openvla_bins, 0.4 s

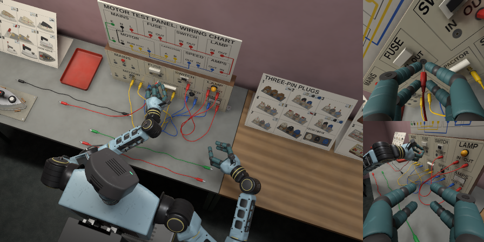R 139 117 1551, -57 -60 56, 81 -54 25, 22, tips 19 -19 131, 19 19 131, -19 20 131, -19 -19 131. L -108 -153 1686, 9 -83 55, 63 47 62, 3, tips 19 10 131, 19 -10 131, -19 -11 132, -19 12 132. Base. Camera 1682, 2 -39 -92

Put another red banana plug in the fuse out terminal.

128 128 128 128 128 128 50 128 128 128 128 128 128 128 128 128 128 128 128 130 121 130 126 127 128 8 128 128 128 128 128 128 128 129 127 128 126 127 128 128 128
